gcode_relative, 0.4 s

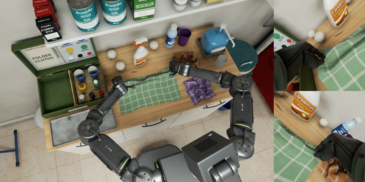R 638 -176 959, 2 0 -100, 100 3 2, 0, tips 13 27 104, 18 40 105, 3 39 106, -10 38 102, -24 40 92. L 632 179 959, 2 0 -100, -100 1 -2, 0, tips 16 -34 103, 22 -45 106, 3 -37 105, -11 -39 102, -23 -56 92. Base. Camera 138 225 2077, 35 -11 -93, -29 -96 1

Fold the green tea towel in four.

T1 G91 G1 X-10.6 Y0.0 Z39.2 A0.3 B-3.3 C0.0 S0.0
T2 G91 G1 X-10.7 Y-0.2 Z39.1 A-0.2 B-3.0 C0.0 S0.0
T2 M100 (little) -0.2 1.4 0.0
